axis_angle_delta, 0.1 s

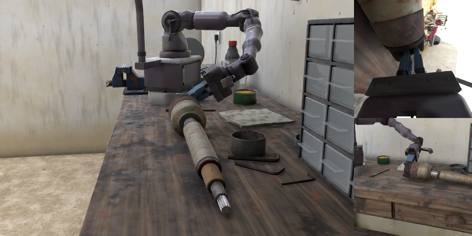R 230 -349 974, -77 -43 -48, -37 -32 87, 9. Camera 626 -1290 1169, -42 87 -25, 90 43 -2

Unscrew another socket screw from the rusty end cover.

position: 0.0 0.0 -0.1; gripper: 2.4
